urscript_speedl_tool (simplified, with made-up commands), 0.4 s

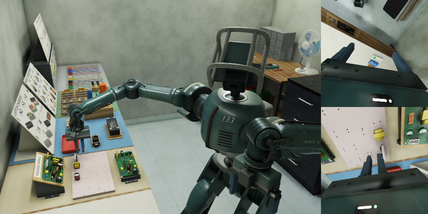R -395 804 1197, 1 100 -1, -96 1 -29, 16. L 238 549 575, 0 100 0, 56 0 -83, 110. Base. Camera 865, 0 43 90, 100 0 0

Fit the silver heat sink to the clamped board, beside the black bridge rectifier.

right: speedl(in_tool([-0.015, 0.054, 0.038, 0.00, 0.00, 0.00]), a=5)
right: rq_move(218)
left: speedl(in_tool([0.000, 0.000, 0.000, 0.00, 0.00, 0.00]), a=5)
left: rq_move(0)
set_base([0.000, 0.000, 0.000])
